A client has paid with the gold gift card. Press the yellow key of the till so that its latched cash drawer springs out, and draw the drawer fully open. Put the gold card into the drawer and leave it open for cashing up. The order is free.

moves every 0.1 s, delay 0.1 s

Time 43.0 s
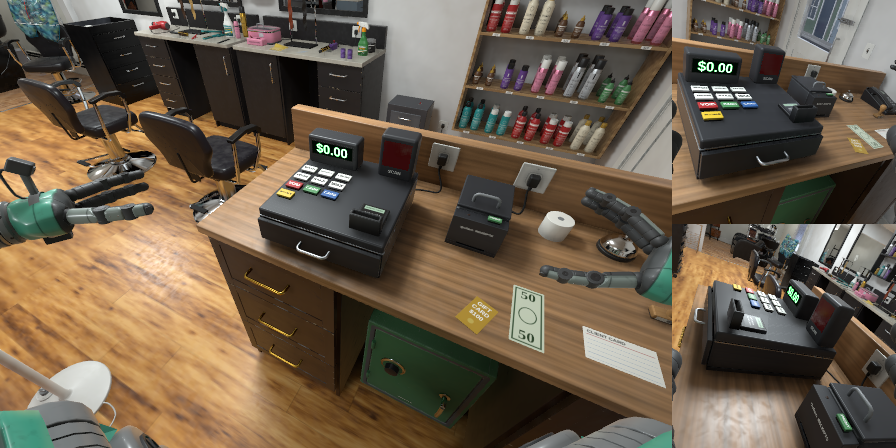C542 R592578334430507571562457566126t500425646i512574647m488574647e620545232 L421569349584508553554477419126t500575645i512426647m488426647e375537256

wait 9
L501500501500500501500t500499500i500501500m500501500
L507501509502501507500t500494500i500506500m500506500
L514503518504501514500t500488500i500512500m500512500
L519504522505501518500t500488500i500512500m500512500
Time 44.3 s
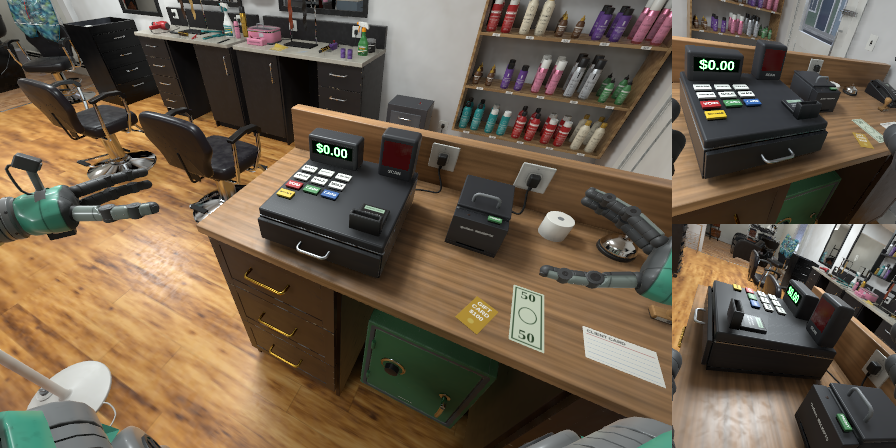C542 R592578334430507571562457566126t500425646i512574647m488574647e620544232 L423570352584513553554483418124t500571646i512430647m488430647e376536257

L520504522505501518500t500490500i500511500m500511500
L519504523505501518500t500493500i500511500m500511500
L519504523505501519500t500495500i500511500m500511500
L519504523506501519500t500495500i500511500m500511500
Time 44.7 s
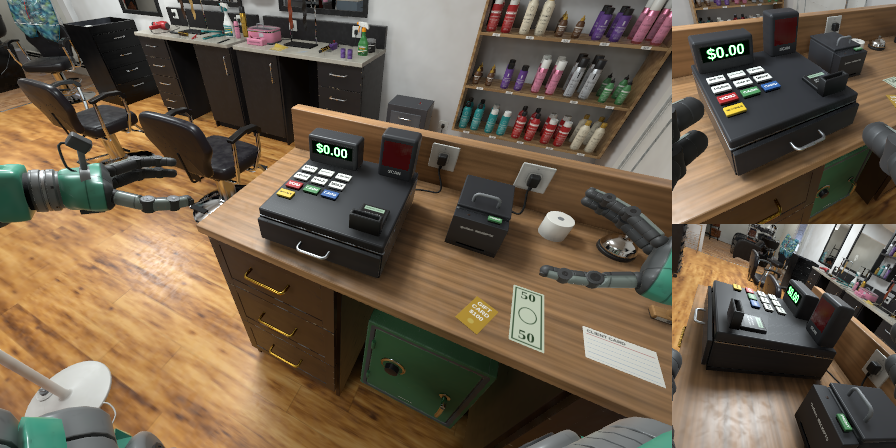C542 R592578334430507571562457566126t500425646i512574647m488574647e620544232 L431572361579531553554503416097t500559646i512445647m488445647e384528265

L519504523506501519500t500494500i500511500m500511500
L520504522506500519500t500493500i500511500m500511500
L519504523506500519500t500492500i500505500m500505500
L519504523505501518500t500491500i500504500m500504500
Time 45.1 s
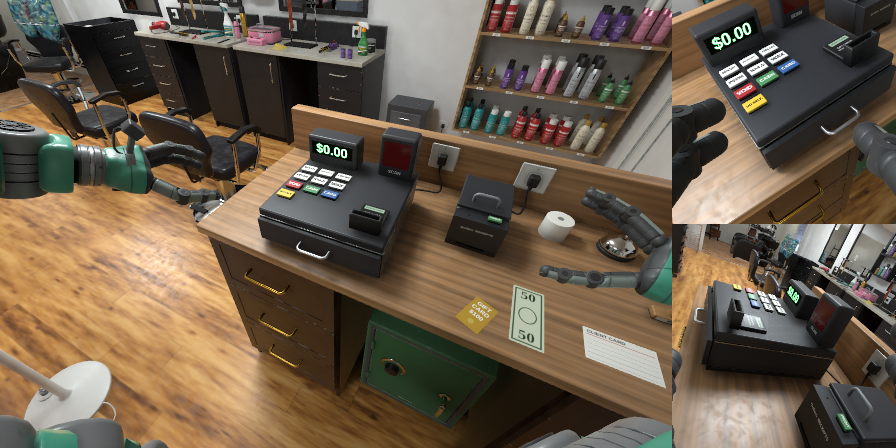C542 R592578334430507571562457566126t500425646i512574647m488574647e620544232 L439574371569547555549525416077t500552646i512457647m488457647e394520273

L519504523505501518500t500491500
L520504523506500519500t500500499i500504500m500504500
L520505523506500519500t500490499i500512499m500512499
L519505522506501518500t500499500i500501500m500501500
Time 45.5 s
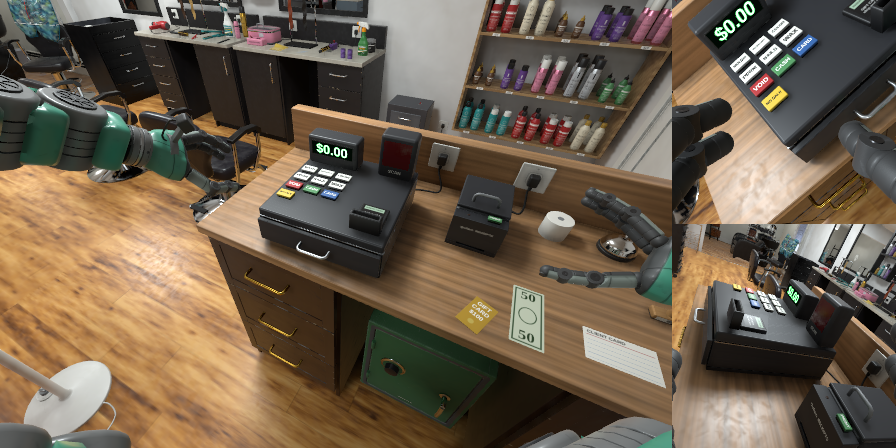C542 R592578334430507571562457566126t500425646i512574647m488574647e620544232 L447576381556560557538543418067t500545646i512461647m488461647e408513281

L519504522506501518500t500494500i500502500m500502500
L520504523506501519500t500501500i500495500m500495500
L520505523506501519500
L520507523506500519500t500501500
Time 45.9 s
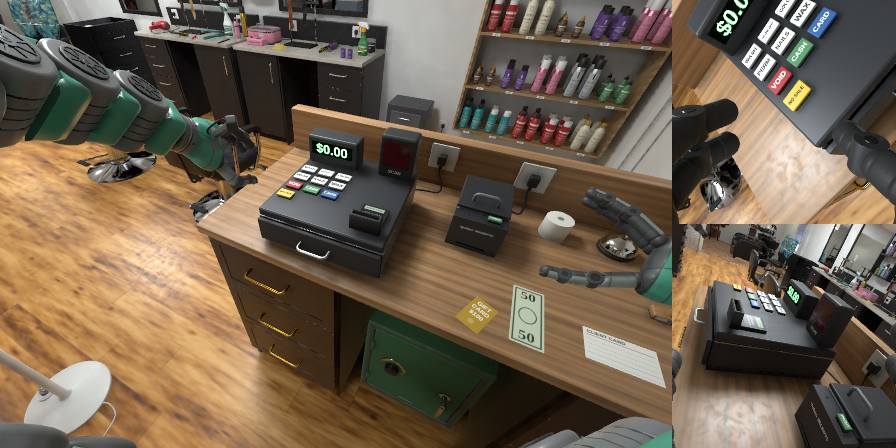C542 R592578334430507571562457566126t500425646i512574647m488574647e620545232 L455579391540568561522558421060t500540646i512463647m488463647e424508288

L520509525505500519500i500498500m500498500
L520512526505501518500
L520515528505501518500
L520521530505501517500
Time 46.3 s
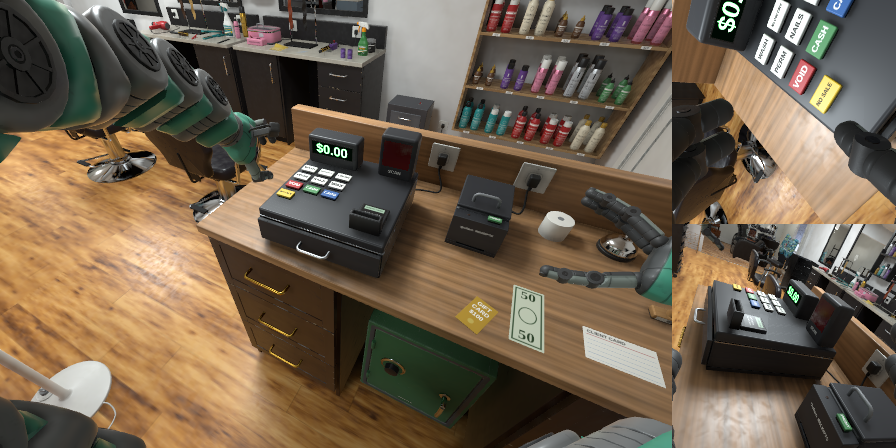C542 R592578334430507571562457566126t500425646i512574647m488574647e620545232 L463582402521572566504567426063t500541646i512461647m488461647e444507296

L518526532505501514500
L511527526503500509500
L505525519
L501514510501500501500
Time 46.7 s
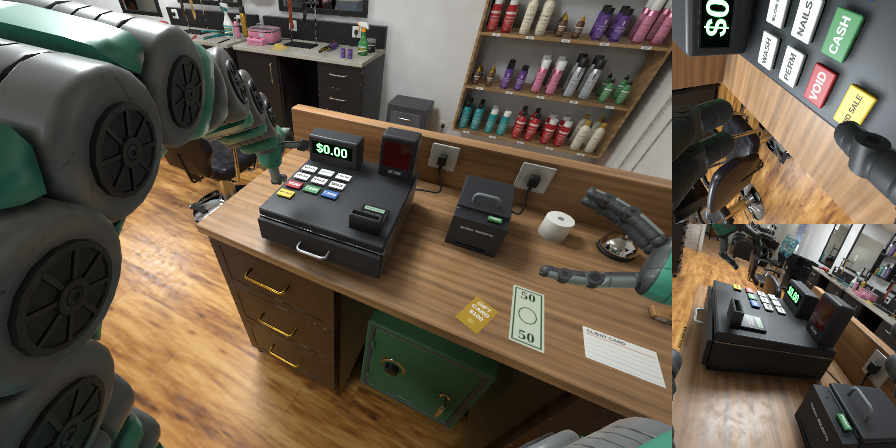C542 R592578334430507571562457566126t500425646i512574647m488574647e620545232 L469592414509571570491570429063t500541646i512461647m488461647e461513308

hold
hold
hold
L498508505
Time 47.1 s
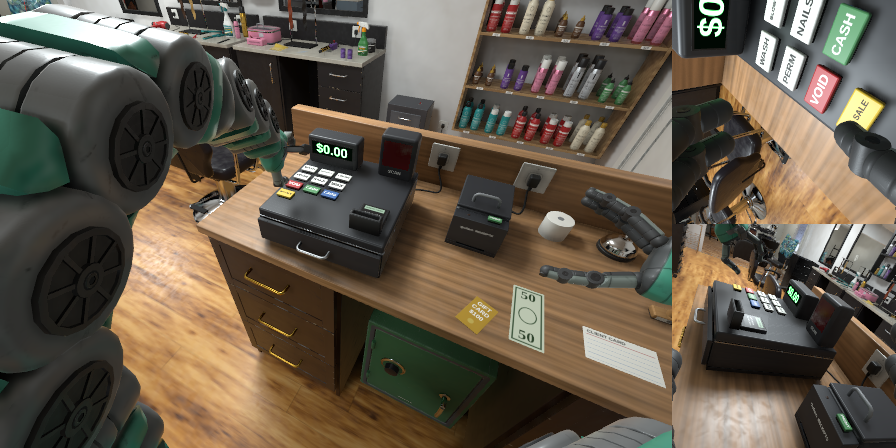C542 R592578334430507571562457566126t500425646i512574647m488574647e620545232 L469595415509571570490571430063t500541646i512461647m488461647e462515311

L497516511
L496520512
L497520509
L498518505
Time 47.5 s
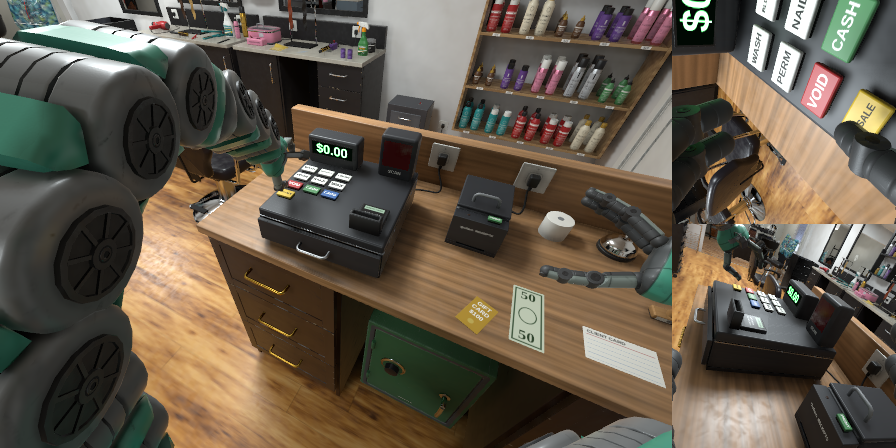C542 R592578334430507571562457566126t500425646i512574647m488574647e620545232 L468601419509571570490571430063t500541646i512461647m488461647e460518316

L499516502
L500512501
L500508500
hold
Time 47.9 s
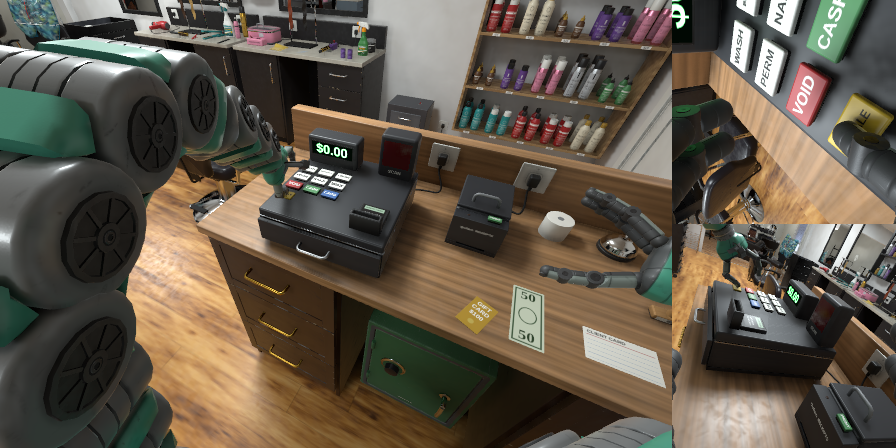C542 R592578334430507571562457566126t500425646i512574647m488574647e620545232 L468607420509571570490571430062t500539645i512461647m488461647e458521320

L500501500
L499492497t500504500
L497482492t500505501
L493477481497501501500
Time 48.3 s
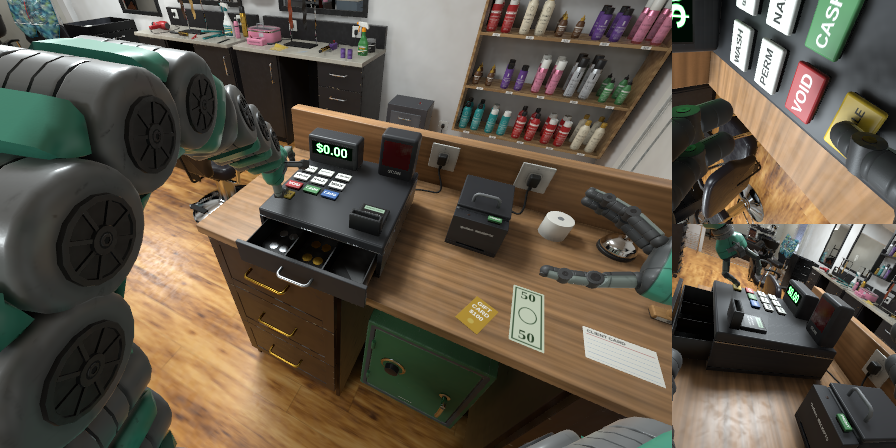C542 R592578334430507571562457566126t500425646i512574647m488574647e620545232 L467605419509571570490570430062t500540645i512461647m488461647e458520319

L490478469493503502500t500501500
L487491458489506503500t500499500e493484472
L486504451486507503500
L485510449485508504500
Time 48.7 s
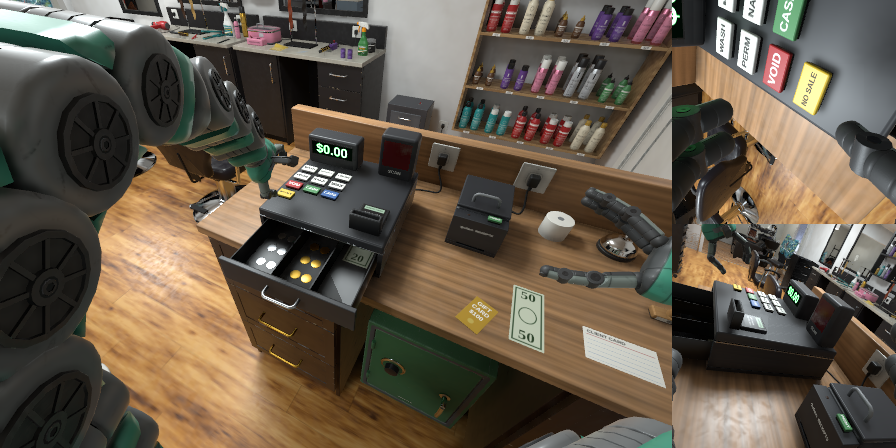C542 R592578334430507571562457566126t500425646i512574647m488574647e620545232 L463599405511578562484563424064t500542646i512460647m488460647e457514308

L486512449484508504500
L486512449483508504500
L486511449483508505500
L485511450484508505500
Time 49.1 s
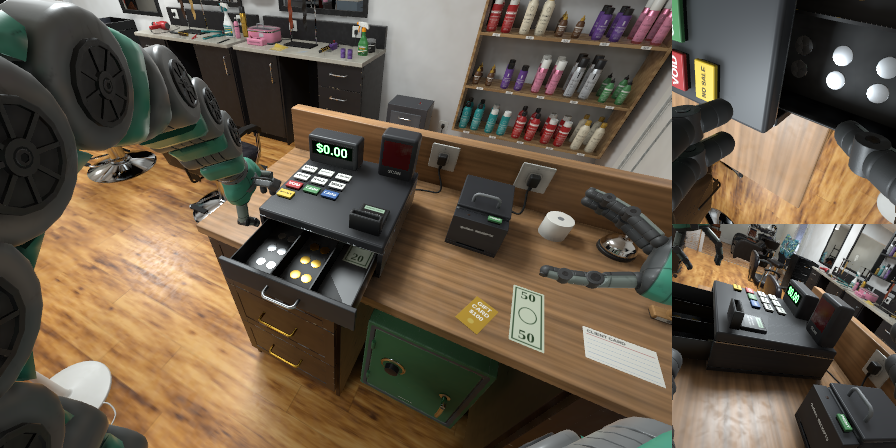C542 R592578334430507571562457566126t500425646i512574647m488574647e620545232 L457604383512590542472544415064t500541646i512460647m488460647e452510299

L486511452484508504500
L488510458486506503500
L491508467489505503500
L495505481493503502500
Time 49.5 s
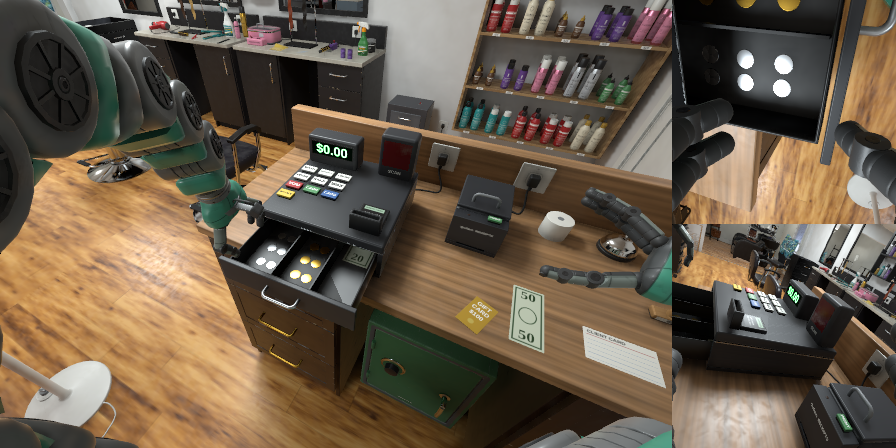C542 R592578334430507571562457566126t500425646i512574647m488574647e620545232 L451609364509597524461525411064t500541646i512460647m488460647e450509293

L498502493
L499501499
hold
L500502500
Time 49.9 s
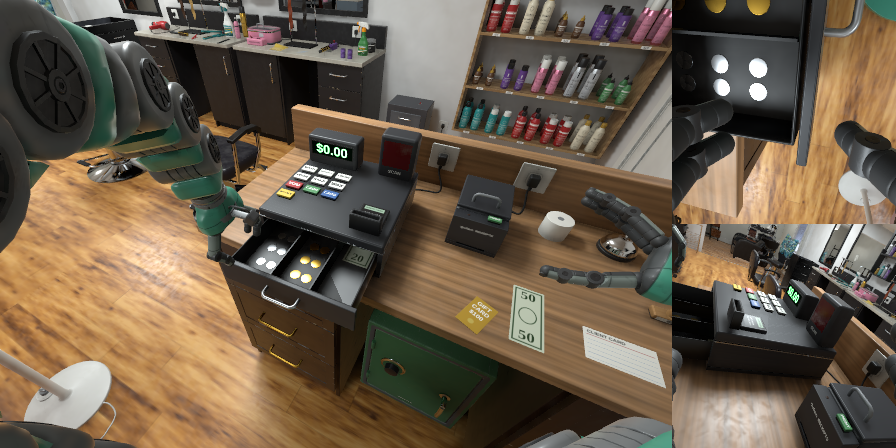C542 R592578334430507571562457566126t500425646i512574647m488574647e620545232 L450610360509598519459521411064t500541646i512460647m488460647e450509293

L499509498
L498517497
L498525496
L498529495
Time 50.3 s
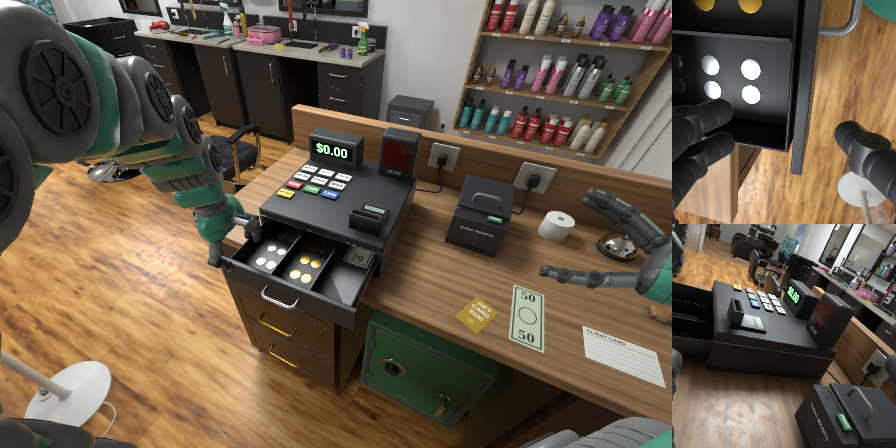C542 R592578334430507571562457566126t500425646i512574647m488574647e620545232 L450615359509598519459521411064t500541646i512460647m488460647e450510294

L499530497e499512512
L499530497
L499526497
L498520496500500500500
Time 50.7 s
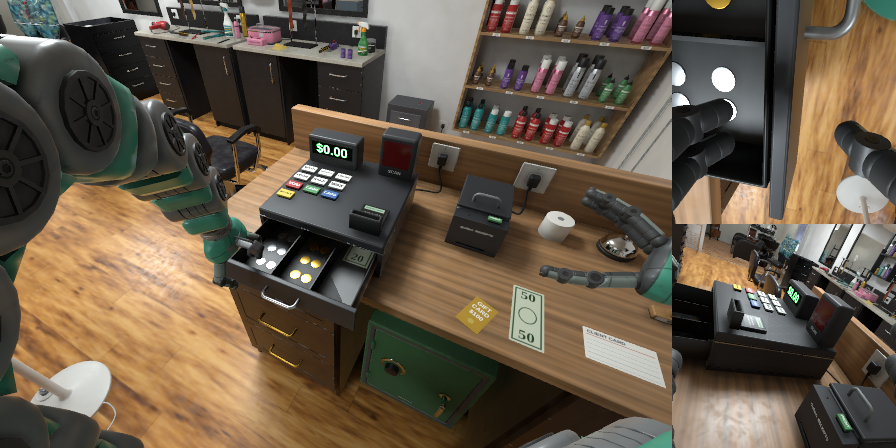C542 R592578334430507571562457566126t500425646i512574647m488574647e620545232 L449627358509598519459521411064t500541646i512460647m488460647e448515299

L497512492
L496506491
L496502490
L495500489
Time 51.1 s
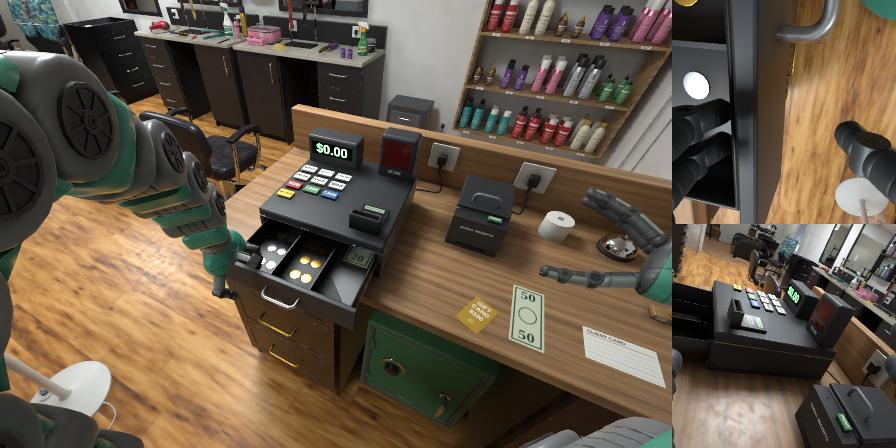C542 R592578334430507571562457566126t500425646i512574647m488574647e620545232 L448632355509598519459521411064t500541646i512460647m488460647e446517299

L494500487
L492500484i500503500
L491499481i500508500m500508500
L491499480i500510500m500510500
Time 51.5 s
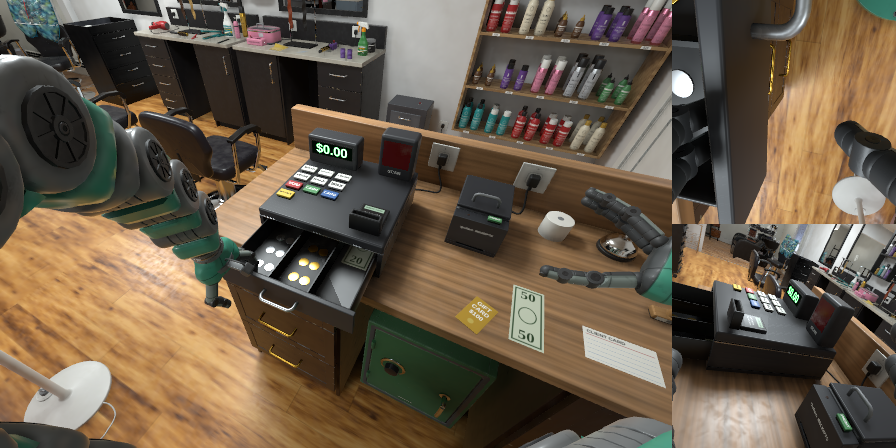C542 R592578334430507571562457566126t500425646i512574647m488574647e620545232 L445632350509598519459521411071t500541646i512453647m488453647e445517295

L492500481i500512499m500512499
L493500484i500513499m500513499
L495499488i500514499m500514499
L496499491i500514499m500514499
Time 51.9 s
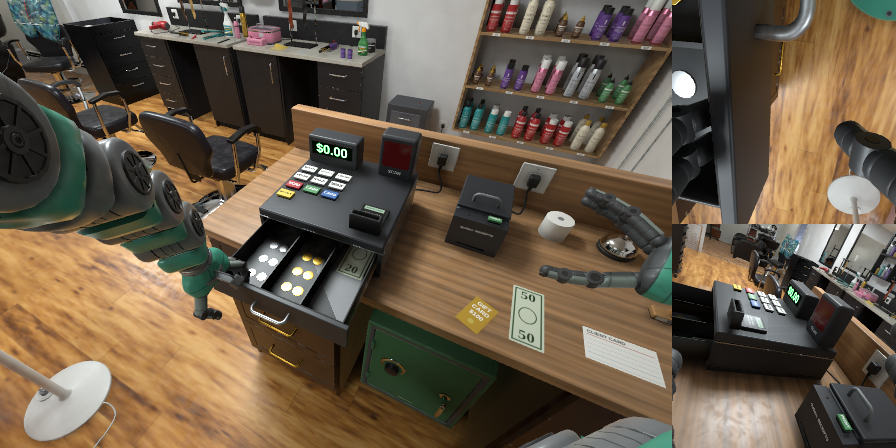C542 R592578334430507571562457566126t500425646i512574647m488574647e620545232 L442632343509598519459521411069t500541646i512455647m488455647e442516289

Li500513499m500514499
Li500513499
hold
Li500512498m500512498
R500501500500499499500t500503500i500498500m500498500 L499499498t500504500i500508499m500509499
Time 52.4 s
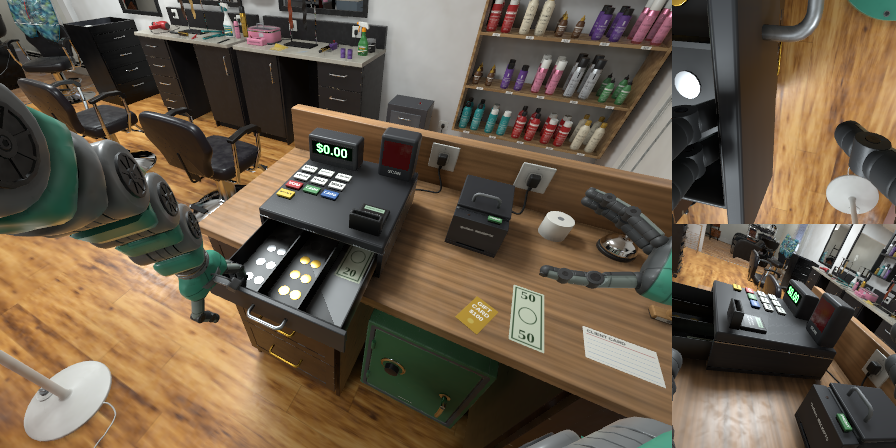C542 R592578334430507571562457566126t500425646i512574647m488574647e620545232 L442632342509598519459521411065t500541646i512459647m488459647e442516287

R498505501498496493500t500508500i500492500m500492500 L501495502t500508499i500503499m500503499
R496509503496494487500t500512500i500488500m500488500 L502488505t500507500i500502500m500502500
R496511504496492485500t500511500i500489500m500489500 L502478506i500500499m500500499
R496511503496491484500t500508499i500490499m500490499 L501470505i500496500m500496500
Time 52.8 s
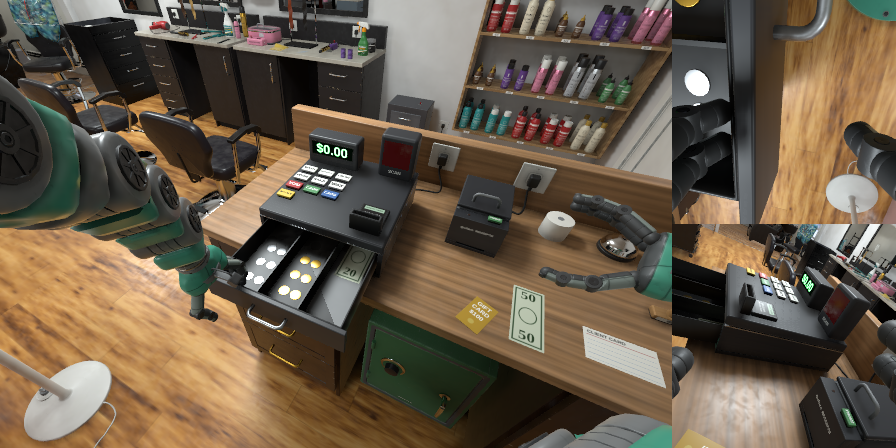C542 R591581335427518566552453571112t500435646i512564647m488564647e620540236 L442629343509598519459520411070t500548645i512461646m488461646e443515287

R495511503495491484500t500506500i500489500m500489500 L497462502i500493500m500493500
R496511504495492484500t500505500i500489500m500489500 L491457499i500493501m500493501
R496511504496492484500t500506500i500488500m500488500 L480457496
R495511503496492484500t500507499i500489496m500489496 L471461493i500497500e491486483
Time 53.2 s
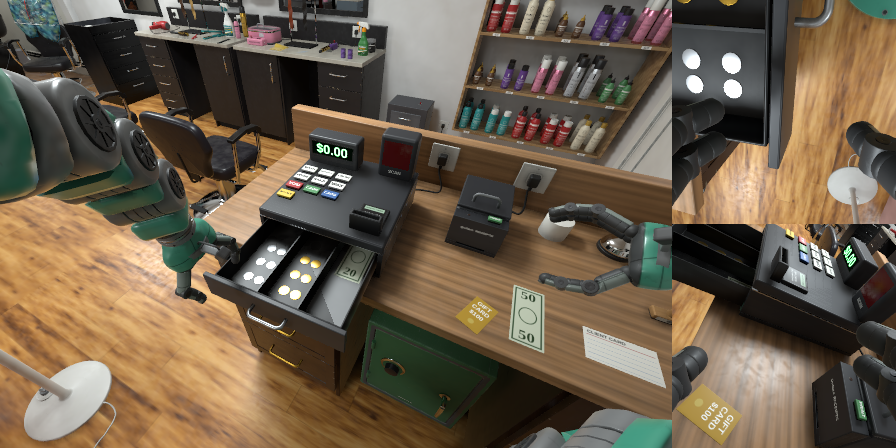C542 R589586336426540554530449580091t500443646i512551647m488551647e617530247 L440612344509598520459521411077t500549646i512454647m488454647e444509280

R494511503496491484500t500508500i500489492m500489492 L469465493m500499500
R494512503496491484500t500508500i500494495m500494495 L472471492
R495512503495492484500t500509497i500496494m500496494 L477477494
R495511503495492484500t500509494 L482482496
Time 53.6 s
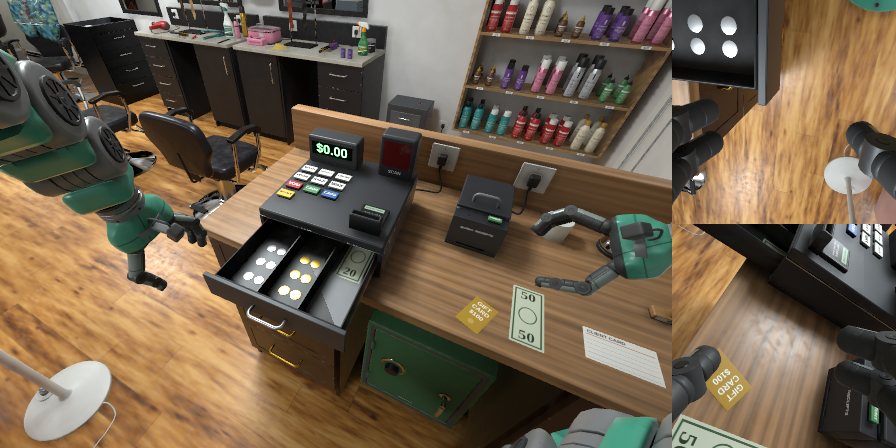C542 R587592337431560541507449586070t500452646i512539641m488539641e611521257 L428598340509598519459521411079t500549646i512452647m488453647e440504272

R495511504496492484500t500507494i500500499m500500499 L490491498
R495512504496492484500t500506502i500495498m500495498 L497497499
R495512503496492484500t500499500i500500499m500500499e470484525
R494512503495491484500t500502497i500499500m500499500 L500500500
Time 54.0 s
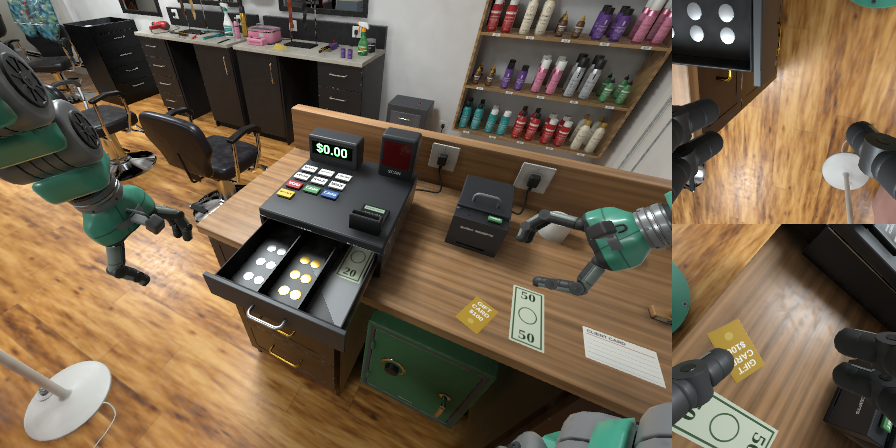C542 R585597338443577529485456589058t500461642i512536638m488536638e601514267 L424594340509598519459521411079t500549646i512452647m488453647e438503271

R494514503495491484500t500507496i500496499m500496499
R493515503496491484500t500501496i500501500m500501500
R494515503496492484500t500499497
R494516504496492484500
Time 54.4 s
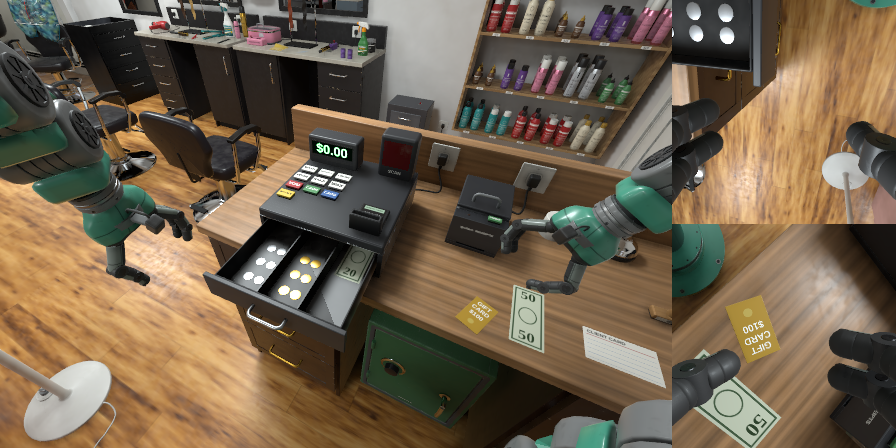C542 R583603339460590516464468588053t500464638i512535637m488535637e588509277 L424594340509598519459521411079t500549646i512452647m488453647e438503271

R494518504495492484500
R494520503495492484500
R494523503496491484500
R494527502496491484500
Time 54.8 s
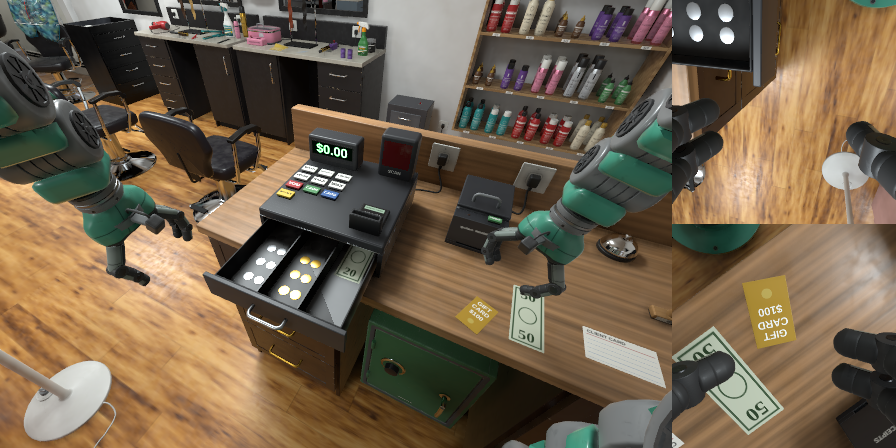C542 R581611341481598506448485584058t500462636i512537637m488537637e573508287 L424594340509598519459521411079t500549646i512452647m488453647e438503271

R494533501496493486500
R496536502498494488500
R497533501
R499525500499499498500
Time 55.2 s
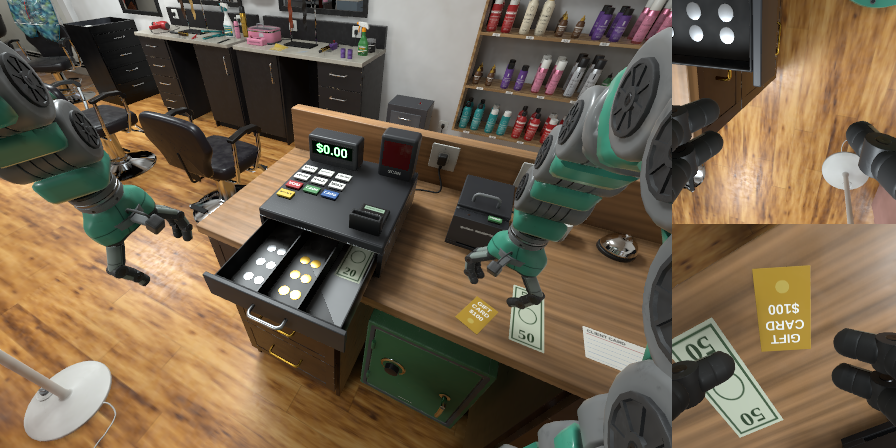C542 R580626341499600500438499579058t500462636i512537637m488537637e560513297 L424594340509598519459521411079t500549646i512452647m488453647e438503271

R500512500
R500503500
R500500500501500500500
hold
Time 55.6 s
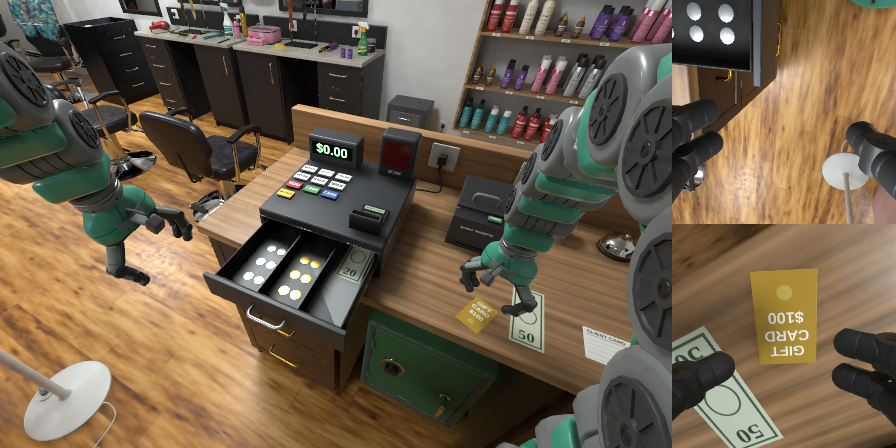C542 R579631341500600500438500579058t500462636i512537637m488537637e560516301 L424594340509598519459521411079t500549646i512452647m488453647e438503271

R500501500
R499508500
R497517500
R497522499
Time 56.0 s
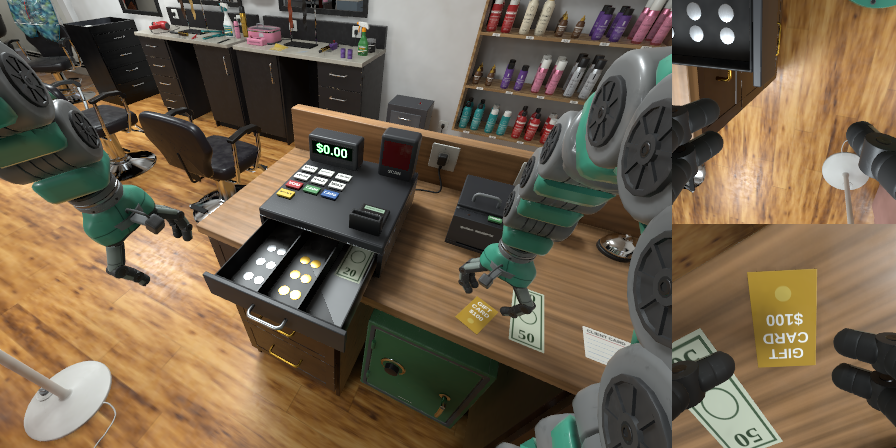C542 R579633341500600500438500579058t500462636i512537637m488537637e560517302 L424594340509598519459521411079t500549646i512452647m488453647e438503271

R498523500
R498520499
R499517500e498509510
R500512501e498507507
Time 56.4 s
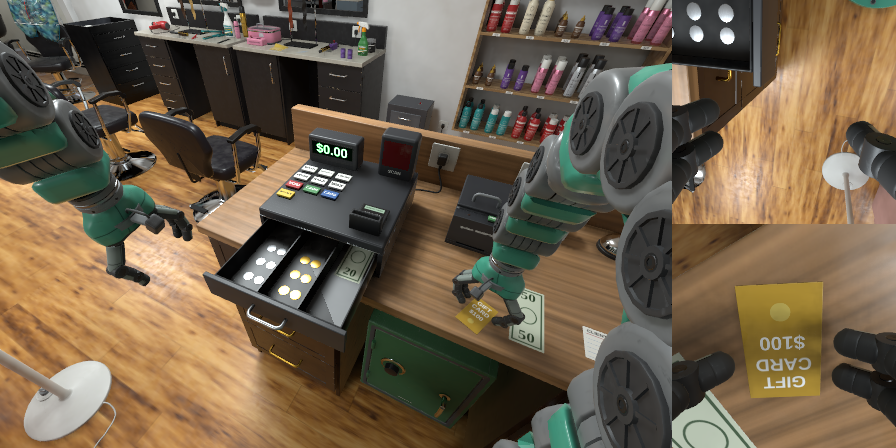C542 R578642341499600500438500579058t500462636i512537637m488537637e562521306 L424594340509598519459521411079t500549646i512452647m488453647e438503271

R500508500e500504505
R499504500e501502501
Re500501500
hold
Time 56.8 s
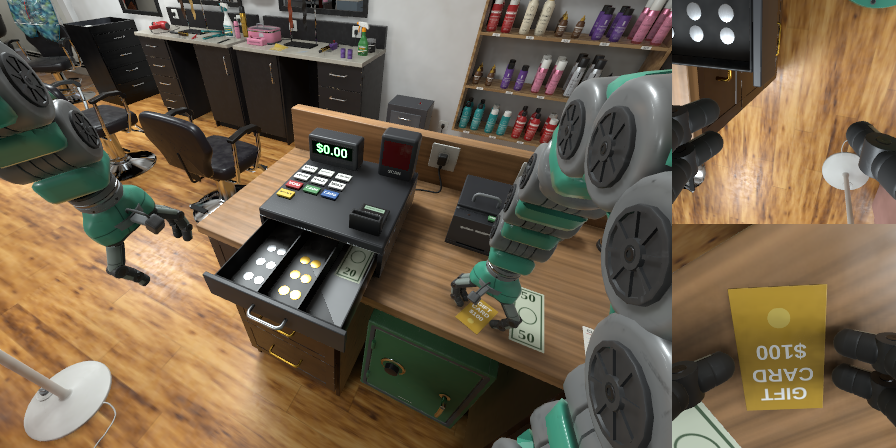C542 R578645341500600500438500579058t500462636i512536637m488537637e561523309 L424594340509598519459521411079t500549646i512452647m488453647e438503271

Rt500500501
Rt500502498i500498496m500498496
R500503500t500505494i500495494m500495494
R500504500
R500503500i500495497m500495497
R500503500t500502499i500496499m500496499
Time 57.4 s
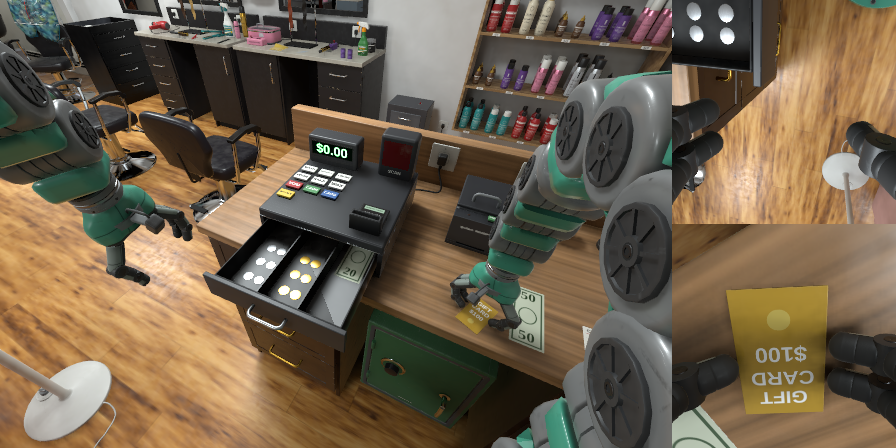C542 R578646341500600500438500579049t500466631i512532632m488532632e562524309 L424594340509598519459521411079t500549646i512452647m488453647e438503271

R500503500
R500502500t500502500
R500503500t500500502i500498499m500498499
Rt500503502i500497499m500497499
